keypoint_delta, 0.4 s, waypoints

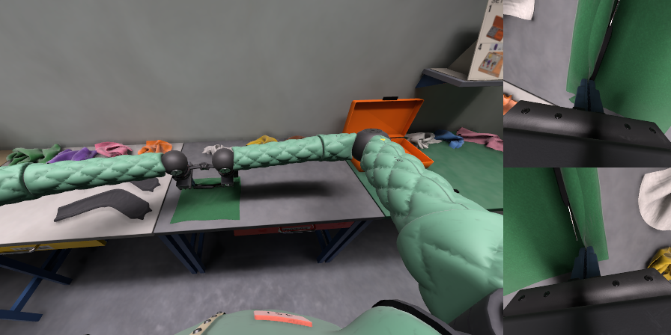R -102 599 518, -3 94 34, -7 -34 94, 2. L -275 599 504, -3 94 34, 8 34 -94, 2. Base. Head -5 44. Camera 1440, 0 70 71, 100 0 0

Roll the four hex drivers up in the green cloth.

R500499501500500502501503494 L500499501500500502500504494 B500500500
